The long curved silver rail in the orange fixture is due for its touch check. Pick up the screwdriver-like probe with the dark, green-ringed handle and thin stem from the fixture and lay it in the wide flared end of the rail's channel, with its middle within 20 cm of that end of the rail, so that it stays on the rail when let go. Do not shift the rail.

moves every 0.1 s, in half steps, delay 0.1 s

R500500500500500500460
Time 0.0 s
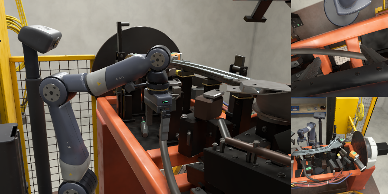C517 R509586437500600500465500594110e430556449

R499500507501496497460
R497502517500488491460
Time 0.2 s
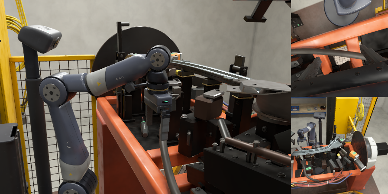C517 R509586437501600500464501593104e430556449

R494506529501480484460
R491506540502472481466
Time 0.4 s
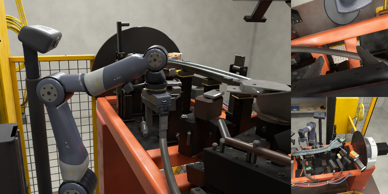C517 R509586440505600500459502591086e427556449

R490506547499470480500
R489508550499470480500
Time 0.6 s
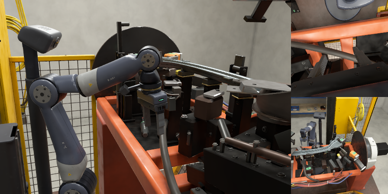C517 R508587445512599501449505586068e422557449

R487510555498468481500
R486510558496468482500
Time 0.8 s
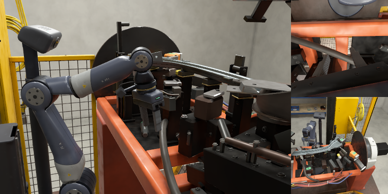C517 R506588451520598502440510579057e416559447

R484510563496468482500
R483512566495468485500
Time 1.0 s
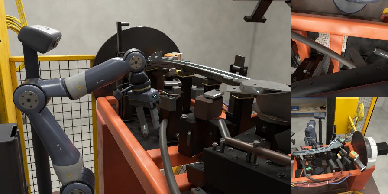C517 R505589458526597503432516571057e411560443

R484514572492466488500
R486518576491464491500
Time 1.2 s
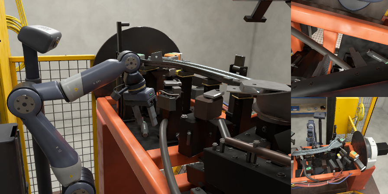C517 R503590465531595504424522561057e409562438

R486520576490466494500
R485522579489464496500
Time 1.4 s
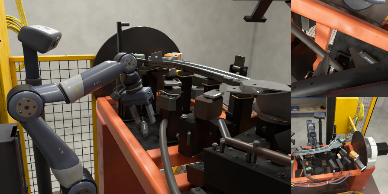C517 R501592474533594504418527550057e410562431

R485524579489464501500
R487528578488466503500
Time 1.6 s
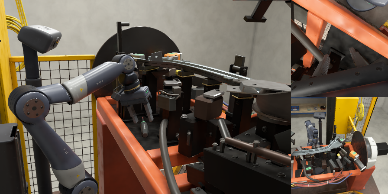C517 R499595483534594504412530537057e415561427

R490528576489466505500
R493528572491466509500
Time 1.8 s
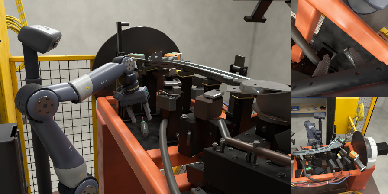C517 R497598491532595504408530524057e421560426

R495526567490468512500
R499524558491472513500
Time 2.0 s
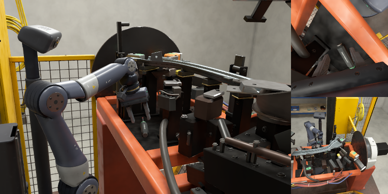C517 R497601499528596504405528511057e427558430

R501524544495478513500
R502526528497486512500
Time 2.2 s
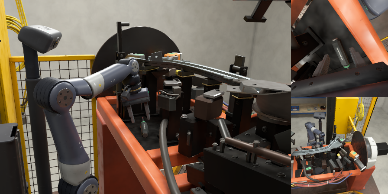C517 R497604506523597503403523500057e432557435

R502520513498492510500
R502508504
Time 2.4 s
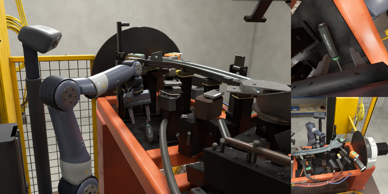C517 R497607508519598503402519496057e434556438

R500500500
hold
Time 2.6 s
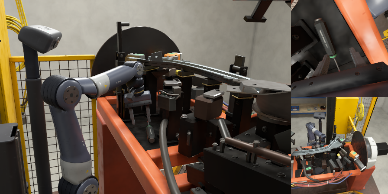C517 R497607509517598503402518495057e435556439

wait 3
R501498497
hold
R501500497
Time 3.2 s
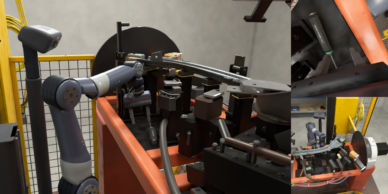C517 R497607509518598503402518495057e435556439

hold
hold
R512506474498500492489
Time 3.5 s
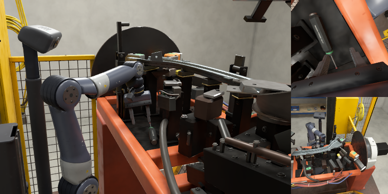C517 R497607508518598503402518495057e435556439

R525512450498500483500
R530514439498500481500
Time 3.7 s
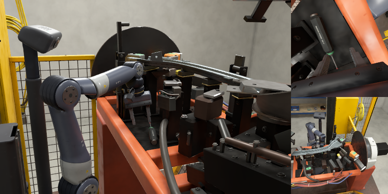C517 R498608506520598503402520495057e434556438

R534516437498500481500
R534516446497502484500
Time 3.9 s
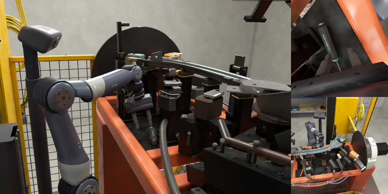C517 R501609500527596502404527495046e430557434

R533516457494502487500
R526522472494500496500
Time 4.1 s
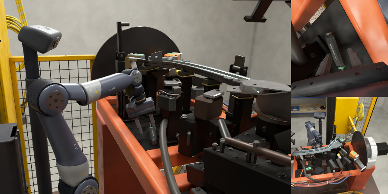C517 R505611494533594501406533495046e426558432

R518526482495500503500
R512524492495502504500
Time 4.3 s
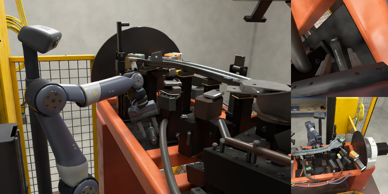C517 R508614490535594499406534494046e426558433

R505518497497502504500
R502510499
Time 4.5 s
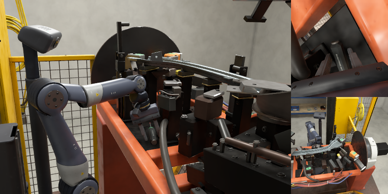C517 R509616489533594497406533494046e427557434

hold
hold
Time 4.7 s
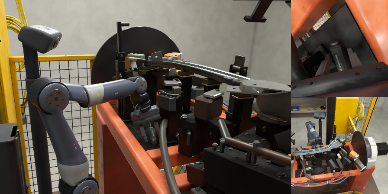C517 R510617489532595496405532494046e427557435

R502502499500500500460
R502502499500500500460
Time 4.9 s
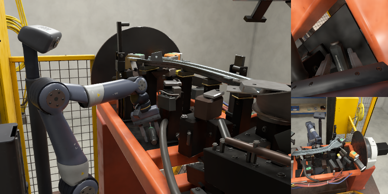C517 R510617489532595496405532494046e427557435

R502500499500500500460
R499500498500500500490
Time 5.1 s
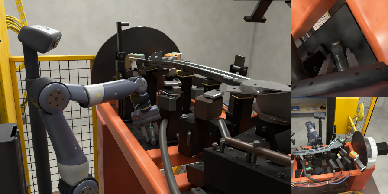C517 R510618489532595496405532494036e427557435

R502502499500500500490
R502504499500500500490
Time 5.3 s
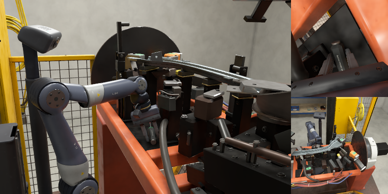C517 R510617489532595496405532494035e427557435

R498496501502502499500
R495486503506504495500
R489474510514512493490
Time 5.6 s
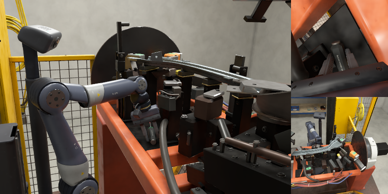C517 R509617489532595496405532495034e427557435

R480464519522524496469
R476458527528532498500
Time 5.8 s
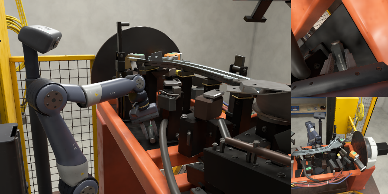C517 R508614490534594500406534500030e425558433

R479454535529536499500
R482452536529538504500
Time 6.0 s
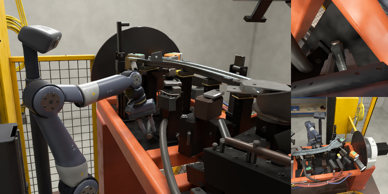C517 R505610493535593505407534515030e424558430

R484454535528540507500
R484458535527538505500
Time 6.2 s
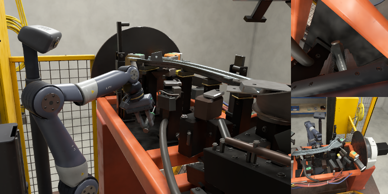C517 R503605497536593510410531532030e424558430

R484462532525534506500
R491470522518524505500
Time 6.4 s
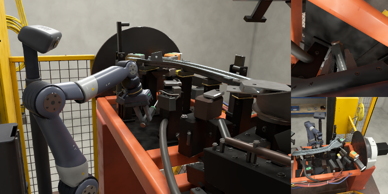C517 R501600501535592514416525548030e425558429

R497486508508510503500
hold
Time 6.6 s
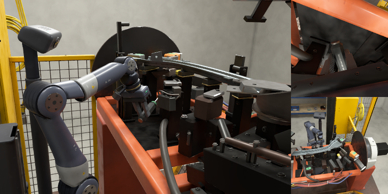C517 R500597504535592517421520558030e426558429

hold
R500496500
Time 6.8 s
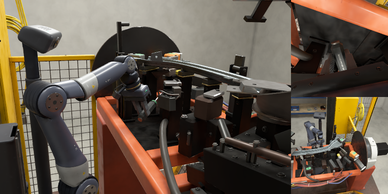C517 R500596504535592518421519559030e426558429

R500486500e499486498
R502470499e499470498
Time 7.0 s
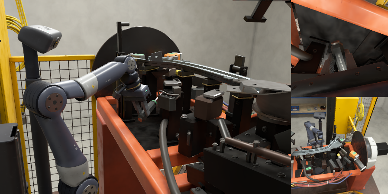C517 R500596504535592518421519558030e426558429

R501456497e500460500
R499448498e500458500
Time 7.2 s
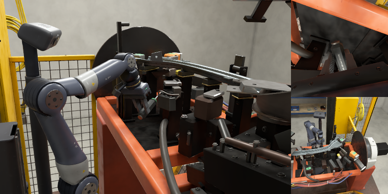C517 R500593504535592518421519558030e426555429

R500448500e500458500
R502456499e500458500
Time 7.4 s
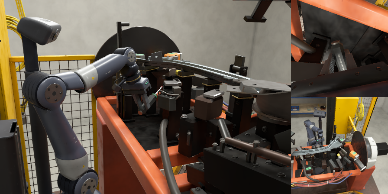C517 R500587504535592518421519558030e426550429

R502460499e500458500
R499458498e499460498
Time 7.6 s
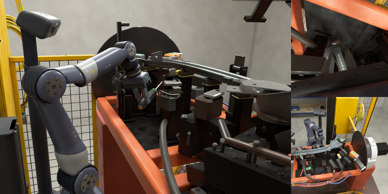C517 R500582504535592518421519558030e426546429

R499458498e499460498
R502460499e499460498
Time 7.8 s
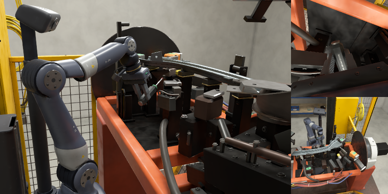C517 R500578504535592518421519558030e426541429

R502460499e500460500
R502468499e499462498
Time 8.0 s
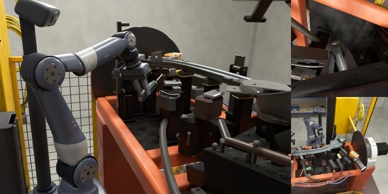C517 R500573504535592518421519558030e426537429

R499480498e498468496
hold
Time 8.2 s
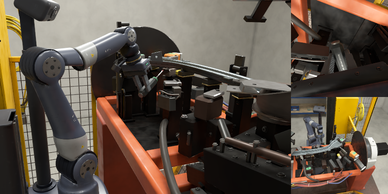C517 R500570504535592518421519558030e426532429

hold
R502498499
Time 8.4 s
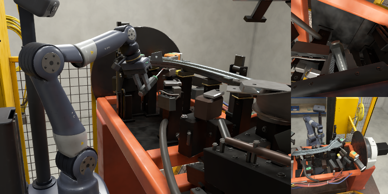C517 R500569504535592518421519558030e426530429

hold
hold
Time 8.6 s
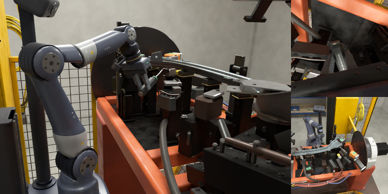C517 R500569504535592518421519558030e426531429

R495486498507510501500
R491472500515522504500
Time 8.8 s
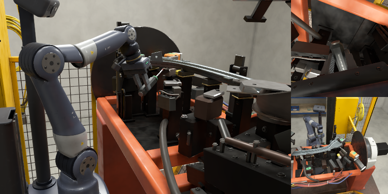C517 R500569504535592518421519558030e426531429

R491458509522530509500
R494448519526534512500
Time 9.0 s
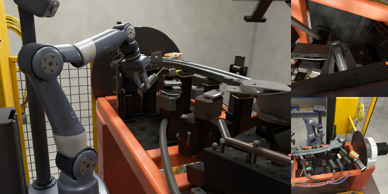C517 R499566505535592520426514566030e426531428

R498442532527538514500
R502438541525538515500
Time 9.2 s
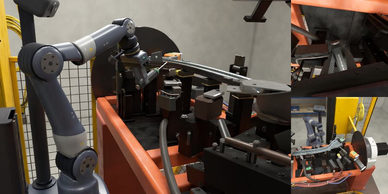C517 R498561507534591524435504576030e426531429

R505434551525538515500
R508432558526538516500
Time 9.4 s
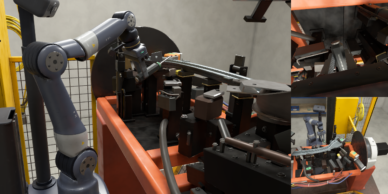C517 R498554511532590528447493584030e429530432

R509432564525538519500
R511434568523538520500
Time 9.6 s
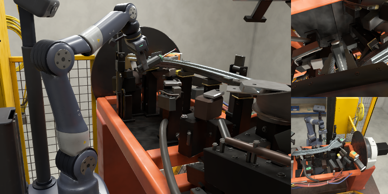C517 R499546518531589532461481590030e433528437

R512436570523538520500
R514442569521536521500
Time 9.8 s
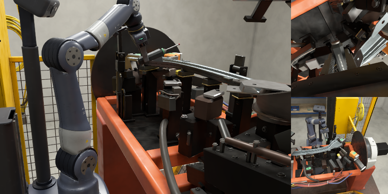C517 R500539525529589535476471593030e439528444

R516450570520536523500
R519462571519538526500
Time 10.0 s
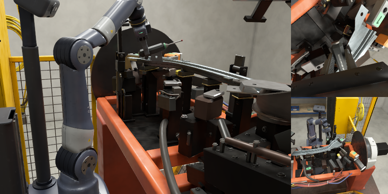C517 R501533533527588538492463592030e445528452

R522480567516536528500
R520498564511534528500
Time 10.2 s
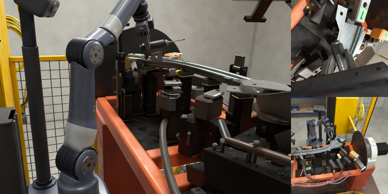C517 R503529541524588541510456589030e451529462

R517516558508532525500
R511528550503530521500
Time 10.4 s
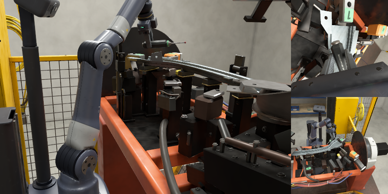C517 R505529549519589542526454585030e458532471

R504532536501524515500
R498530523498516510500
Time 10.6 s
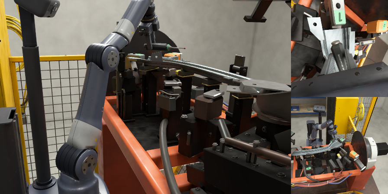C517 R507532555516590541540456581030e461535477

R496516511498508505500
hold
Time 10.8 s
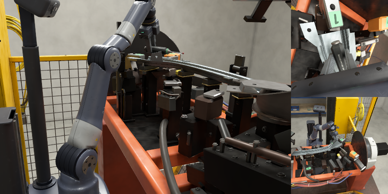C517 R506536558515591539547459578030e462536479

R500498496
hold
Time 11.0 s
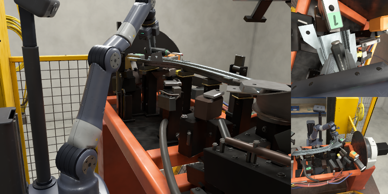C517 R506537559515591538548460578030e462536480

R498502496
R495518503496504502500
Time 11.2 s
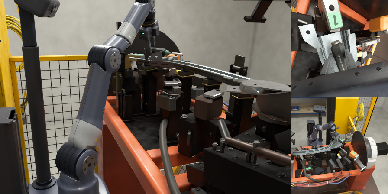C517 R506537558515591538548459578030e462536480

R493534508493510504500
R492542511491512504500
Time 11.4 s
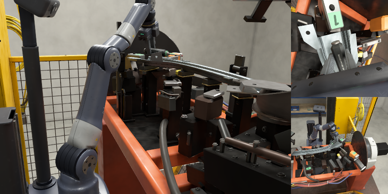C517 R506538559515592537549461578030e461536479

R492540511491510504500
R495530504493506504500
